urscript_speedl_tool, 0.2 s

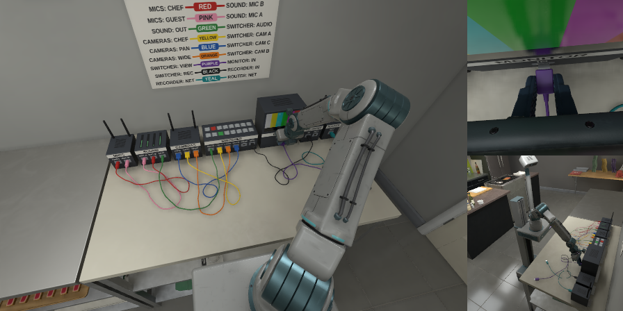R 236 684 712, -7 90 43, 98 -1 19, 20. Base. Camera 738, 0 74 67, 100 0 0

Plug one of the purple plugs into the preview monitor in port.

speedl(in_tool([0.038, -0.002, 0.015, 0.00, 0.00, 0.00]), a=5)
rq_move(254)
set_base([0.000, 0.000, 0.00])
